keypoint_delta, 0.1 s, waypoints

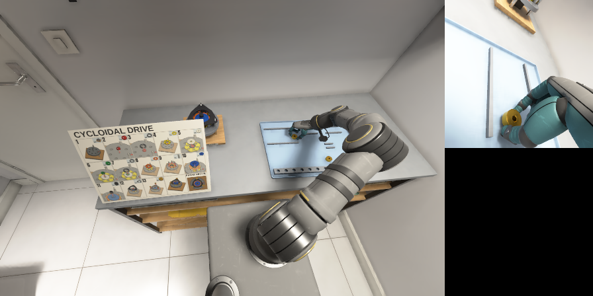R 343 666 507, 0 100 0, -82 0 57, 10, tips 13 23 104, 13 55 105, 6 36 58. Base. Head -6 57. Camera 690, 0 83 55, 100 0 0

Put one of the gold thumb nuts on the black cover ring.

R471484500492499506509499494t501515496i502486496m500500497 B500501500 E499500
